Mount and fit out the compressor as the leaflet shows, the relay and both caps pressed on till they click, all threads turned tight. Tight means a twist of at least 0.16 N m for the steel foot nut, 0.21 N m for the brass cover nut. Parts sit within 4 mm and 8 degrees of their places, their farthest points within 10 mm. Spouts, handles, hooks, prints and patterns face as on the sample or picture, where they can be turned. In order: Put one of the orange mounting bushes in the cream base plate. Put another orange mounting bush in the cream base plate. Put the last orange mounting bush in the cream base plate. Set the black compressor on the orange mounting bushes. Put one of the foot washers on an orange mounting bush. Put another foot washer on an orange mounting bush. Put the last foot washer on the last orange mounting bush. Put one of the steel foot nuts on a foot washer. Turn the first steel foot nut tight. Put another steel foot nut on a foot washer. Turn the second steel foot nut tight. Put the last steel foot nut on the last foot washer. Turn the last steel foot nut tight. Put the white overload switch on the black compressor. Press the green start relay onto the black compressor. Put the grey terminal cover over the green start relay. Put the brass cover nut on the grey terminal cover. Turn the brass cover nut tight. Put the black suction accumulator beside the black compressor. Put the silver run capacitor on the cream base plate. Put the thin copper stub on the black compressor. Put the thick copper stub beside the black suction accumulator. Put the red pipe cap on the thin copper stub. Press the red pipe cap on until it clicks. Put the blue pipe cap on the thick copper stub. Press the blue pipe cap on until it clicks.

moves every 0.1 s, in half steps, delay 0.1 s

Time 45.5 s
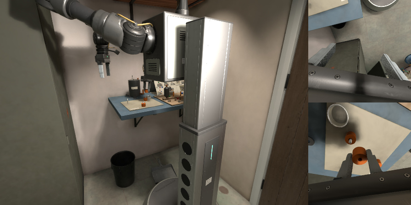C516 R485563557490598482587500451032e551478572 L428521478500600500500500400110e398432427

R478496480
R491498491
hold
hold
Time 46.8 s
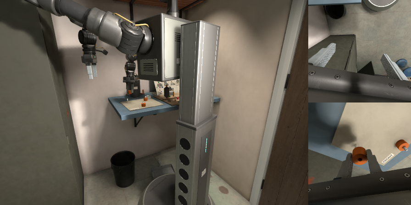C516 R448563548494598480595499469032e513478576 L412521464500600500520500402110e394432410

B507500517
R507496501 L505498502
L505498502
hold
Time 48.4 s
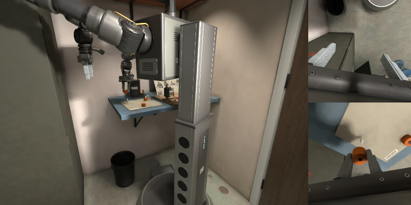C516 R444562545494598480596500474032e503475578 L411521460500600500524500403110e394432405

R510544493500498500500
R508536494
R503522496
hold
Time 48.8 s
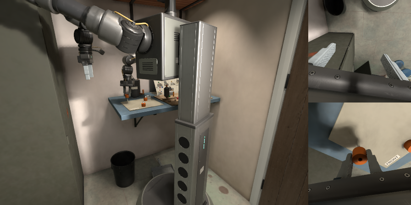C516 R446570544495598480597500475032e503481578 L411521461500600500524500403110e394432405

hold
R502500499
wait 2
R500504500
R500508500
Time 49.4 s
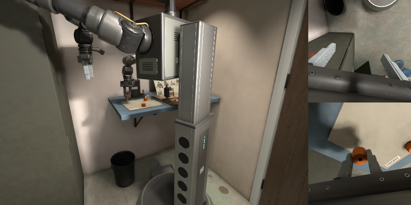C516 R446571544495598480597500475032e503482578 L411521461500600500524500403110e394432405

R500512500
R500516500
R500526500
R500534500
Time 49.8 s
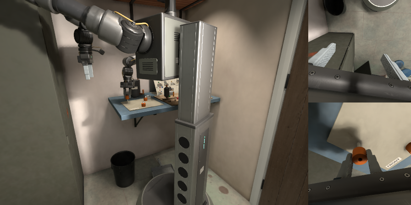C516 R446573544495598480597500475032e503483578 L411521461500600500524500403110e394432405

R501538502
R501538502
R500530500
R499520498
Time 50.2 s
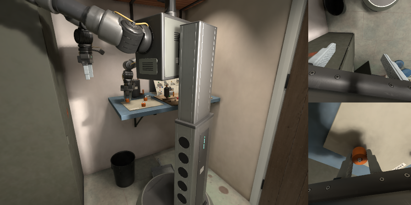C516 R446580544495598480597500475032e502488577 L411521461500600500524500403110e394432405

R500510500
hold
hold
R500502500500500500510
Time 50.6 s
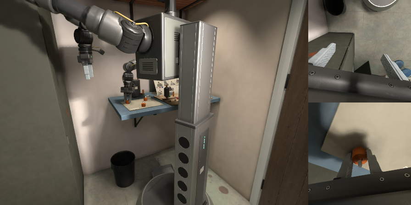C516 R446583544494598480597500475032e502490576 L411521460500600500524500403110e394432405

R500502500500500500508
hold
R500500500
hold
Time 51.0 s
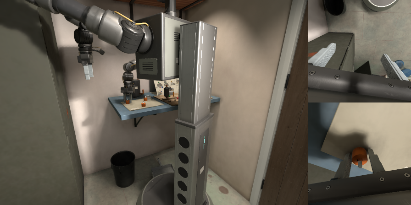C516 R446584544495598480597500475040e502490576 L411521461500600500524500403110e394432405

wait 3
R500486500 L502500512501498497500
R500468500 L507502530502496495500
R500440500 L514504558503490492500
R502416504500500500540 L519504585504484487500
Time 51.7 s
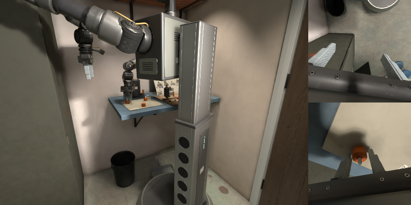C516 R446582544494598480597500475040e502488577 L411521462501600501525500403110e393432407

R504400516500500500540e512428519 L525506609506480481500
R506398533502502499540e516420519 L525508622508480480500
R510408558505502497540 L527510630510478479500
R514424583507502496540 L527512630511476478500
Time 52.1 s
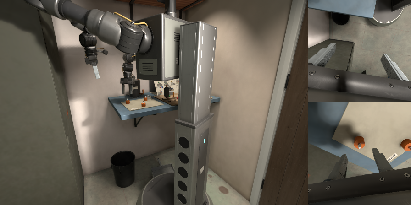C516 R446562547494598481597501474068e505475580 L415522483513599505537500407110e393435422

R516440604507504496528e528438515 L528514632511474478500e503534580
R518452617507504496500e526440511 L528514629514476479500e505538576
R518454621510504497500e522448507 L529514631514474479500e507542571
R518454623510506497500 L529518631516474478500
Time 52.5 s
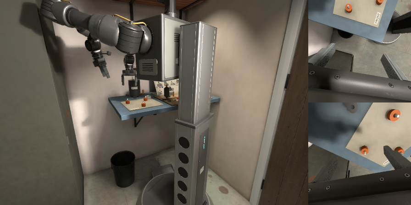C516 R449550563496599485596500472110e510462583 L420525506524596514551499414110e393441439

R516454622510506497500 L529518631519472479500
R517456624512504496500 L531520630519472481500
R516458618512504496500 L532522628519472481500
R516460609510504497500 L534524627522472482500
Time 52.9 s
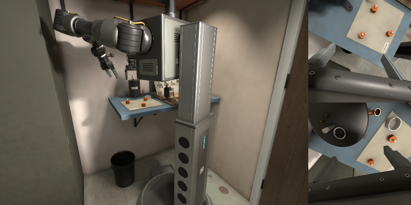C516 R453539592497600493595500469110e513455584 L427529536535589531567499426110e396453453

R512468593508504498500 L538526627522472482500
R510480576507504496500 L540528626523470484500
R507502553505502497500 L544530624526470484500
R504522534 L543530619526470484500
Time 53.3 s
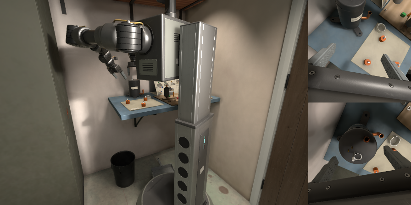C516 R455533611499600498594500466110e508454579 L435534562538578550580499440110e400467466

R502530517 L544530612525472487500
R501526506502500499500 L544528603524474490500
R501514502 L538524586520478492500
L530518568517482494500
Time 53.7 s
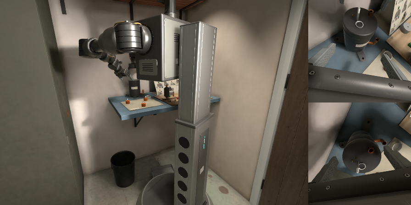C516 R456537616500600499594500466110e505459578 L442540583534567566589500455110e409482477

L520512544512488496500
L511508526508492498500
L504504512
hold
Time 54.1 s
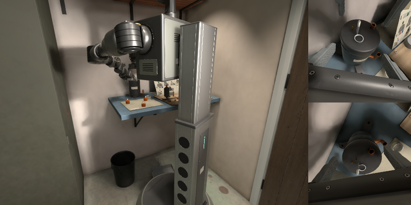C516 R456538616500600500594500466110e505459579 L448544595529558576594499465110e416489482

hold
hold
R502508504 L502506504
R505518509 L505516509
R505534509 L507532514
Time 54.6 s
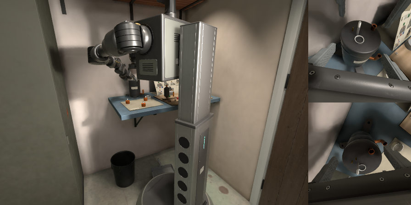C516 R456539616500600500594500466110e505459579 L448544596528557577594500465110e416490483

R504546507 L507540521
R500552504 L507536523
R500550500 L508524520
R497538495 L506512517
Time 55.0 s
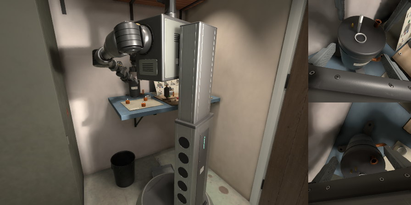C516 R457547618500600499594500466110e505465579 L450551600529557577594500465110e422494486

R497526490 L505504513
R497516490
R498512492 L501500502
R495506491 L502500504
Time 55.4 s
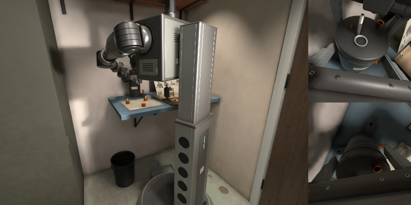C516 R456553617500600500594500466110e505469580 L451553603529557577594500465110e426495489

R495502489498500501500 L504500507
R495498487496500502500 L505500511
R496498488496502502500 L505498511
R495498487496500502500 L506498512
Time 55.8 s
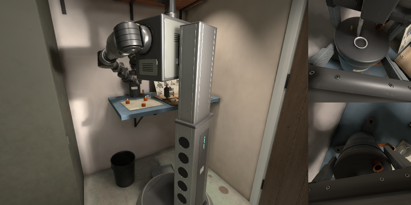C516 R455554615500600499594500466110e505469580 L451553604528557577594500465110e428495490

R493498481495500503490 L506498517501500502490
R493498477493500504490 L509498522503500501490
R491498473490500503490 L510498524503500501490
L511498526
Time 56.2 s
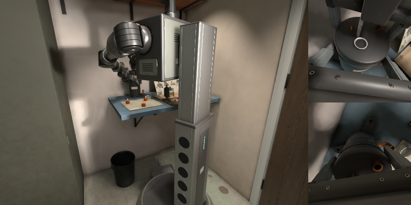C516 R455554615499600499594500465110e505469580 L451553604529558576594500465110e429495491

hold
hold
L512498523504496500500
hold
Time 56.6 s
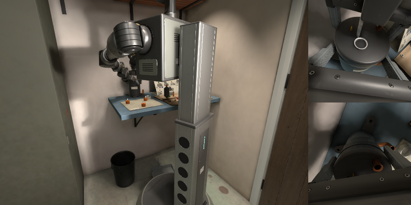C516 R455554615499600499593500464110e505469580 L451553604530559575593500464110e429494491

hold
R490496471 L512496523
R490492471 L512492523
R490486471 L512486523
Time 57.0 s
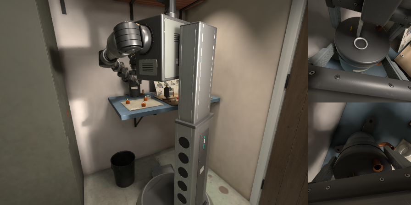C516 R455554615499600499593500464110e505469580 L451553604529559576593500464110e429495491

R490478471 L512478523
R490470471 L512470523
R492460471 L512462523
R491454469 L513456520
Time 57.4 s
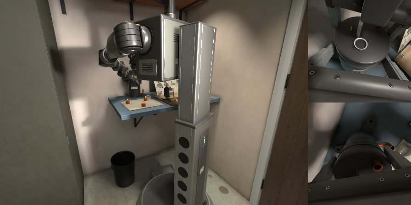C516 R455554615499600498593500464110e506469581 L451553605529560574593500464110e429493491

R492450466 L514450518
R491448462 L514450513
R492452459 L514454511
L514458511
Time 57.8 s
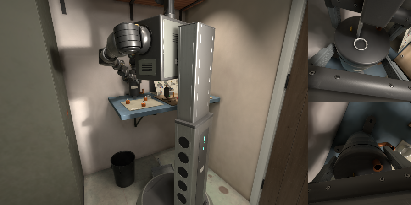C516 R455553617500600498593499464110e506467581 L451551606529562573593499464110e429491492

hold
hold
hold
R492458463 L513460516
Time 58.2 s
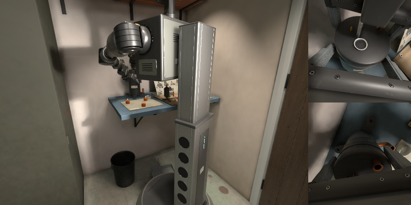C516 R455552616500600498593499464110e506467580 L451550605529562573593499464110e429491492

R493450461 L514452513
R493440456493496504500 L515440508
R494436449 L517436502
R498438440491494505500 L519438493512494498500
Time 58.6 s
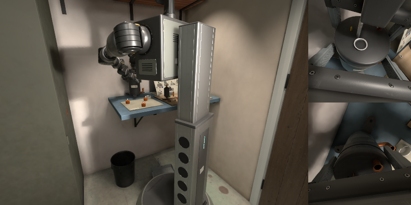C516 R455550616500600499593499464110e506465581 L451549605529562573593499464110e428489491

R500444430491492505500e530454514 L522444482512492498500
R504450417491490505500 L525450469514490497500
R507454404491488505500 L528454459514488497500
R510454393490488503500 L531454446514486497500
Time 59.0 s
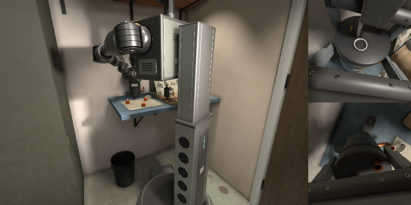C516 R456546610500600499595500468110e512459584 L453545599525562574595500468110e421487487

R512452388490486503500 L531452441514486497500
R513450385490486503500e524454503 L531452439514486497500
R514452387490486503500e517454498 L531452441514486497500e469494471
R514454387489486501500e514462497 L531454441514486497500
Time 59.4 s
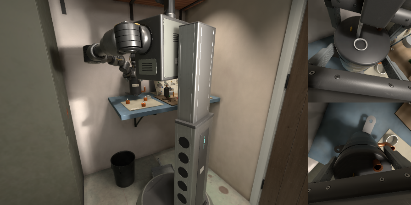C516 R460544595499600499597500475110e519455587 L457543584519562576597500475110e411487478

R515454389491486500500 L530456444514486497500
R513456390492484502500 L528456445512486498500
R513456390492484502500 L527458443512484498500
R514458387491484500500 L527458443512486498500
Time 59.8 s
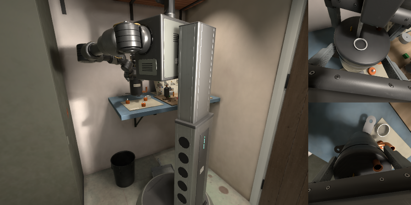C516 R463542580500600499599500483110e522451588 L461541569513562577599500483110e405486472

R517458388491486500500 L526458446514486497500
R516458391491486500500 L524460447513486500500
R515460398491486500500 L523462452513486500500
R515462407493488499500 L521464462513488500500
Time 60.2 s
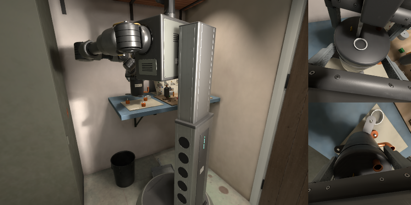C516 R467540564500600498600500492110e521450587 L466538553506562578600500492110e404483471

R513464417493488499500e486474482 L519466472513488500500
R511466425493490499500 L515468481513490500500
R508468433493492499500 L511470487513492500500
R506474443493494499500 L510476497513494500500
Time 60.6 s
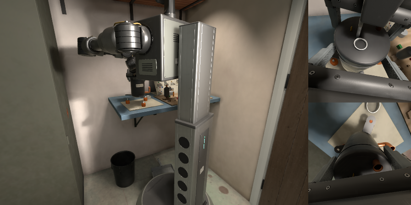C516 R469538553500600498600500498110e518447585 L469537542502562579600500498110e408476476

R503480449 L505482504
R502484456491494500500 L505484513
R500482462 L503484519
L502480521513496503500
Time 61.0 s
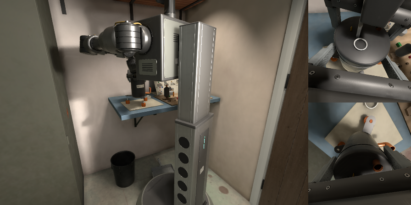C516 R470539550500600499600500499110e516448583 L470538538501562579600499499110e409475478

R501474463
R501472463
hold
hold
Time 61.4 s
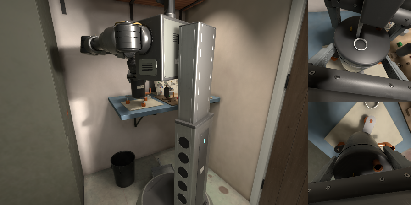C516 R470540550500600499600500500110e516449584 L470539538500562578600500500110e410475478

R500478464 L499478521
R500484464 L499484521
R499488462 L501488520
R499488462 L500490518
